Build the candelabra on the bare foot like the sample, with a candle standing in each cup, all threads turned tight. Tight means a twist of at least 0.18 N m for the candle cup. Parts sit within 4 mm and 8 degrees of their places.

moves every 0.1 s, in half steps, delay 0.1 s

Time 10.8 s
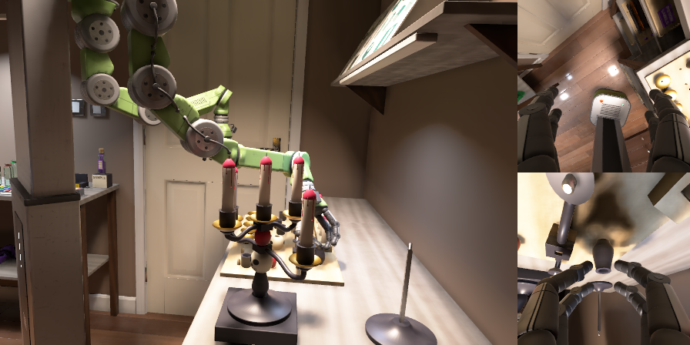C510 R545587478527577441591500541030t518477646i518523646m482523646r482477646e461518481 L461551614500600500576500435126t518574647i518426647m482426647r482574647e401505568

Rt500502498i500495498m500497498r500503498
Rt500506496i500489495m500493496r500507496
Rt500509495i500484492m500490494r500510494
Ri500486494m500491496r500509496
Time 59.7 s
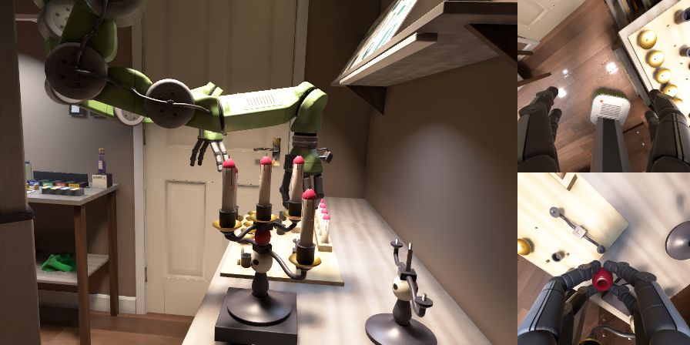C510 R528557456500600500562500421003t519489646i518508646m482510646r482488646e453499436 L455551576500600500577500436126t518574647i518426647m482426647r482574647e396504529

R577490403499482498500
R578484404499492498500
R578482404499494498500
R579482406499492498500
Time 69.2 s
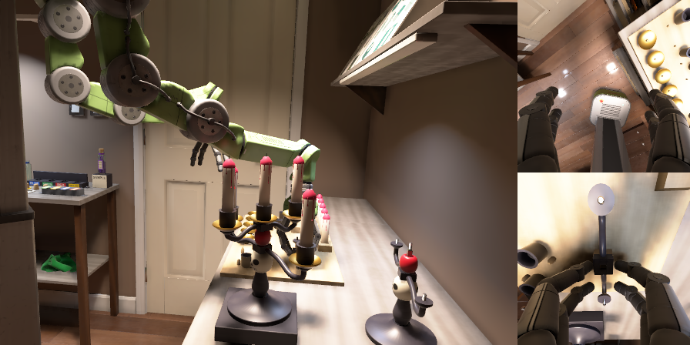C510 R529591476498598479600500491027t518479647i518522647m482522647r482479647e466506452 L455551576500600500577500436126t518574647i518426647m482426647r482574647e396503529

Rt500510496i500485494m500486494r500513494
Rt500514495i500481493m500482493r500518493
Rm500488495r500513495
Rt500514496i500480493m500493498r500508498
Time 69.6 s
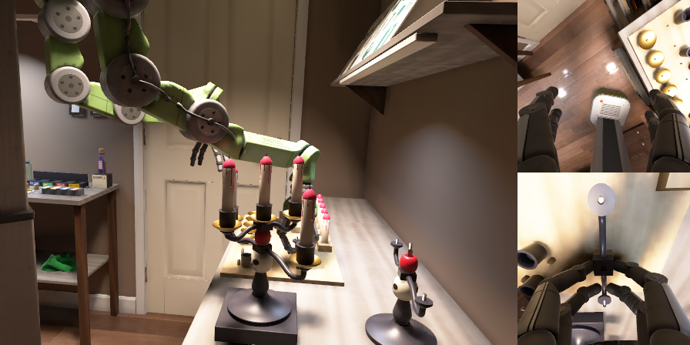C510 R528591476498598479600500491023t518481646i518520646m482508642r482492642e466507452 L455551576500600500577500436126t518574647i518426647m482426647r482574647e396503529

Rt500514495
hold
Rm500494498
R500494500
R507472500500498500500e502498499
R516444502500494500500
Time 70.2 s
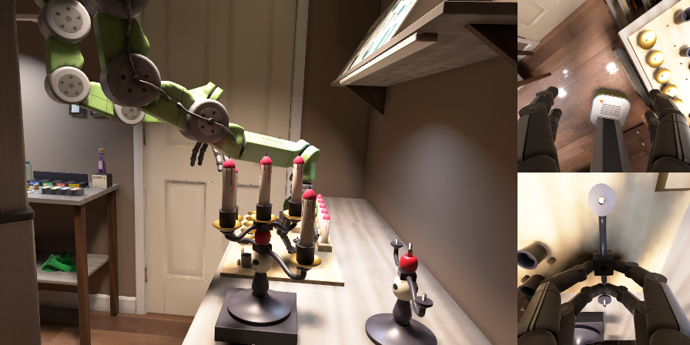C510 R529591477498598479600500491022t518481646i518519646m482506642r482494642e466507452 L455551576500600500577500436126t518574647i518426647m482426647r482574647e396503529

R532412500501492497500
R544394497502490499500
R551392475500484500500
R554400451498478501500
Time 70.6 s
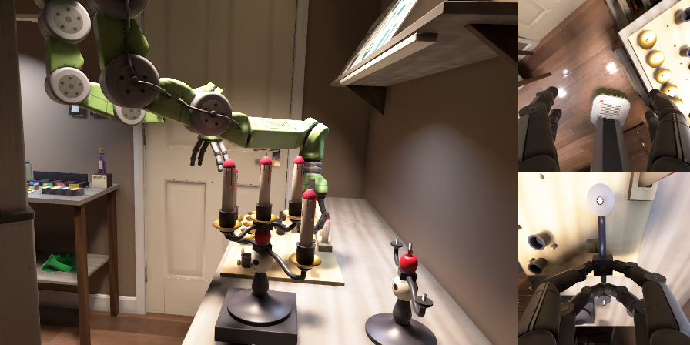C510 R536573476500598480600500498022t518480646i518519646m482506642r482494642e468503452 L455551576500600500577500436126t518574647i518426647m482426647r482574647e396504529

R556420422498472501500
R554440401500470500500
R558458393500466500500
R569466395499462498500
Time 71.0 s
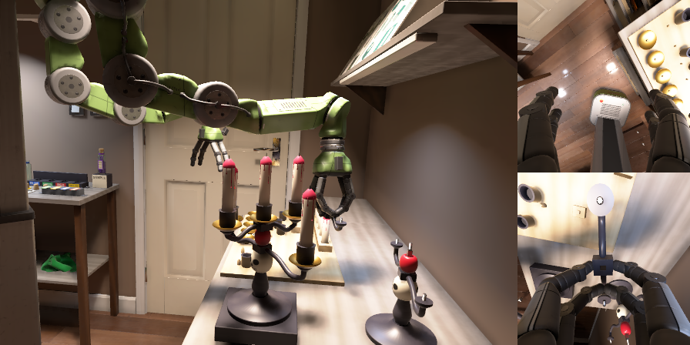C510 R548559460504598480598500518022t518480646i518519646m482506642r482494642e472498447 L455551576500600500577500436126t518574647i518426647m482426647r482574647e396504529

R587472410499458498500
R598478427499454498500
R600480437499450498500
R592484440499446498500
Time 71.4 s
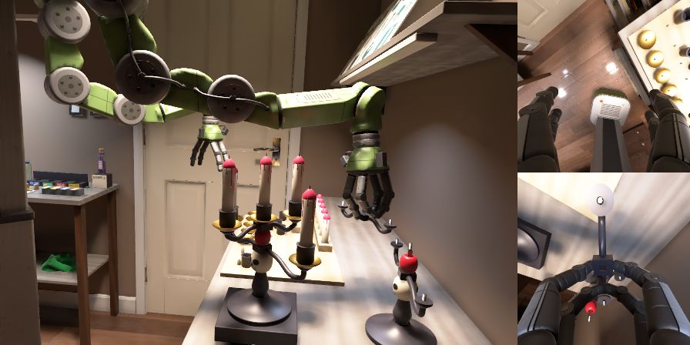C510 R564554444509598482590500543022t518480646i518519646m482506642r482494642e482495440 L455551576500600500577500436126t518574647i518426647m482426647r482574647e396504529

R568484433499444498500
R542484426499442498500
R517486418501440497500
R503486416501440497500
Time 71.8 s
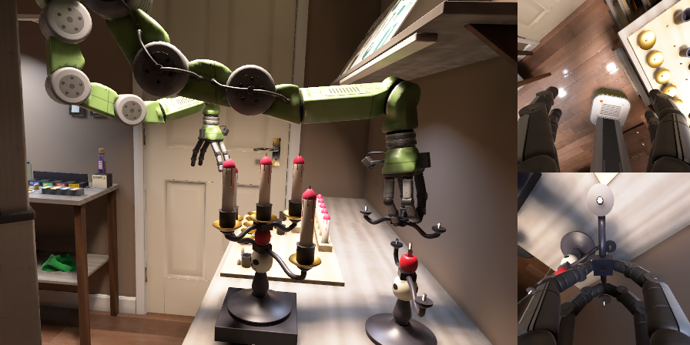C510 R580552428516598487564500577022t518480646i518519646m482506642r482494642e492490433 L456551576500600500577500436126t518574647i518426647m482426647r482574647e396504529

R493490418499444498500
R489490426499450498500
R489492440500460500500
R487494456500472500500
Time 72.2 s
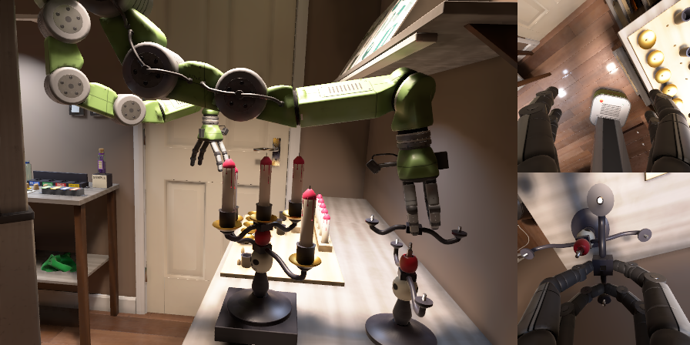C510 R579550412521598494531499595022t518480646i518519646m482506642r482494642e490493424 L455551576500600500577500436126t518574647i518426647m482426647r482574647e396504529

R492494477498484501500
hold
hold
hold
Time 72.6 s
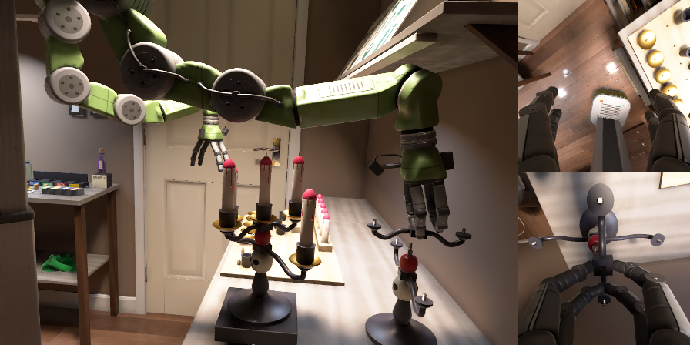C510 R579550408520598496521500598022t518480646i518519646m482506642r482494642e489493421 L456551576500600500577500436126t518574647i518426647m482426647r482574647e396504529

hold
hold
R494496499
hold
hold
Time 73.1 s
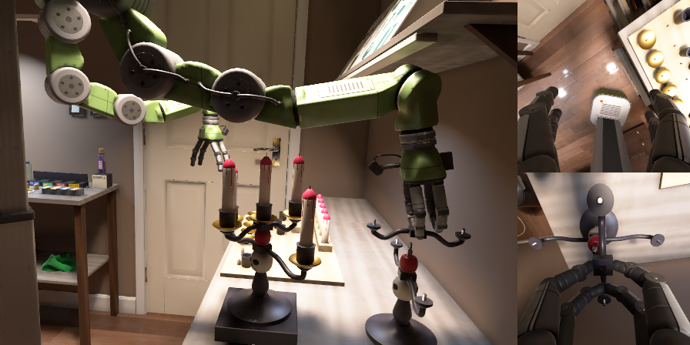C510 R578550408520598495521500598022t518480646i518519646m482506642r482494642e489493421 L456551576500600500577500436126t518574647i518426647m482426647r482574647e396504529

hold
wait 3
R491496497
R483498492499502498500
R481500489
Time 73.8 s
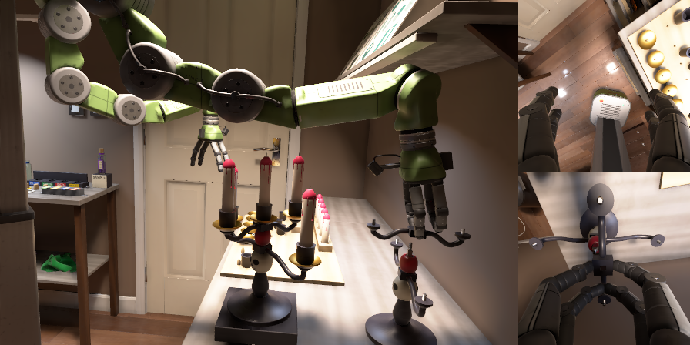C510 R578550408520598495521500598022t518480646i518519646m482506642r482494642e488494421 L456551576500600500577500436126t518574647i518426647m482426647r482574647e396504529

R482500491
R486498493
R489498495
R493504497
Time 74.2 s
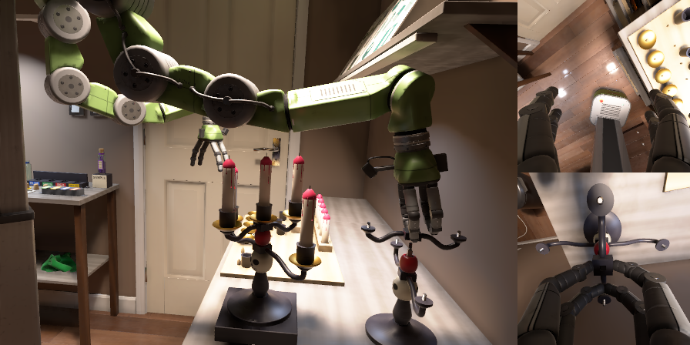C510 R575550406521598495522501598022t518480646i518519646m482506642r482494642e485496420 L455551576500600500577500436126t518574647i518426647m482426647r482574647e396504529

R496508501
R497510499
R498512501
R496516501
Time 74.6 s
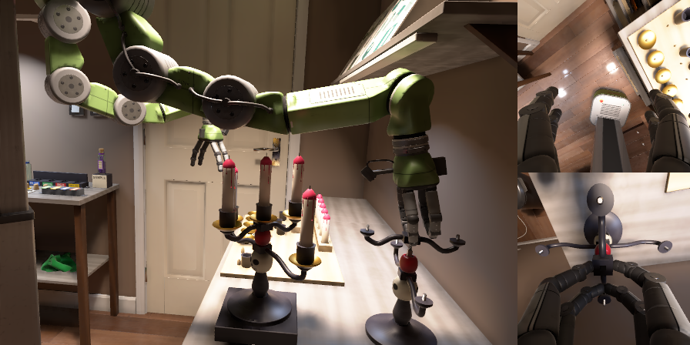C510 R575552405521598495522501598022t518480646i518519646m482506642r482494642e485497420 L456551576500600500577500436126t518574647i518426647m482426647r482574647e396504529

R496520501
R496518501
R496514501
R497510502499494498500
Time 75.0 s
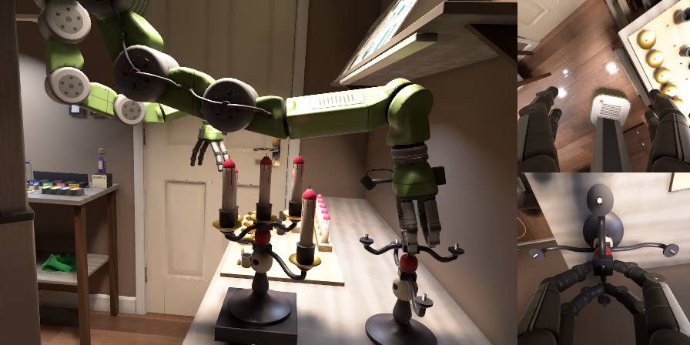C510 R575556405521598495522501598022t518480646i518519646m482506642r482494642e485498420 L456551576500600500577500436126t518574647i518426647m482426647r482574647e396504529

R497506502499490498500
R497500502500492500500
hold
hold
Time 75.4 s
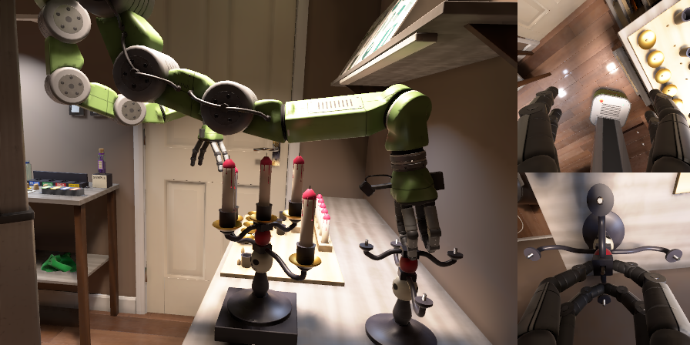C510 R575559405521598495517501599022t518480646i518519646m482506642r482494642e485499420 L456551576500600500577500436126t518574647i518426647m482426647r482574647e396504529

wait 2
R496498501t500508497i500491497m500497498r500503498
Rt500501500i500499500m500499500r500501500
Rt500499500i500501500m500501500r500499500
Rt500498500i500501500m500502500r500498500
Rt500498500i500502500m500502500r500498500
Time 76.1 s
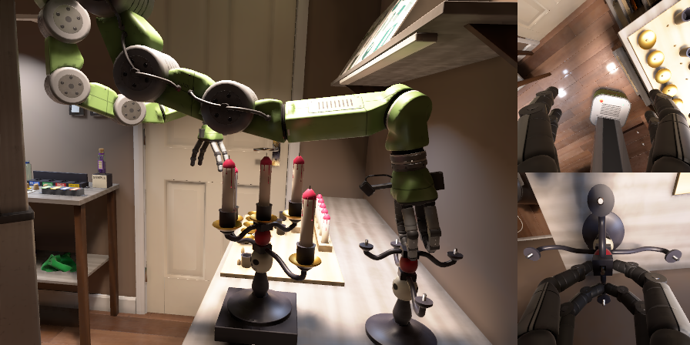C510 R575559405521598496517501599026t518478647i518520647m482507643r482493643e485499420 L455551576500600500577500436126t518574647i518426647m482426647r482574647e396504529

Rt500498500i500503500m500503500r500497500
Rt500492500i500508500m500514503r500485503
Rt500494500i500506500m500516503r500483503
Rt500497500m500515503r500485503
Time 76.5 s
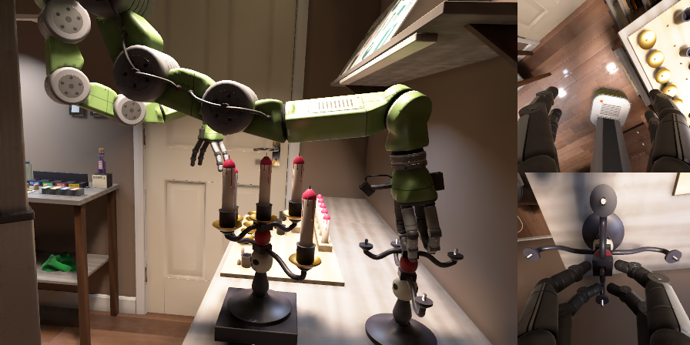C510 R575559405521598496517501599036t518473647i518525647m482515644r482485644e485499420 L456551576500600500577500436126t518574647i518426647m482426647r482574647e396504529

Rm500509502r500491502
Ri500501500m500505501
hold
hold
Rr500499500
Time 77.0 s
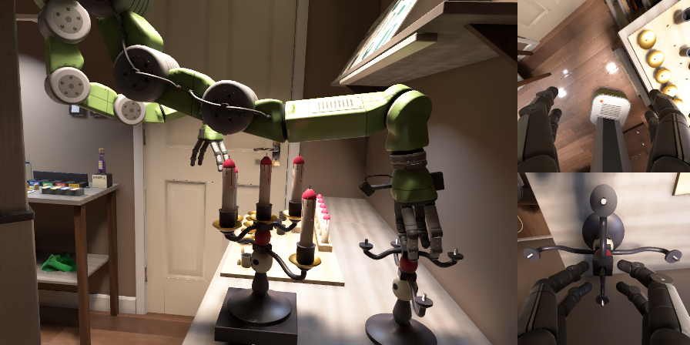C510 R575559405521598496517501599040t518472647i518528647m482527646r482473647e485499420 L456551576500600500577500436126t518574647i518426647m482426647r482574647e396504529

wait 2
Rt500498501i500502501m500503501r500497501
Rt500487503i500513503m500514503r500486503
Rt500471503i500530503m500529503r500470503
Rt500464501i500538500m500535501r500461500
Rt500471498i500534497m500534498r500467497
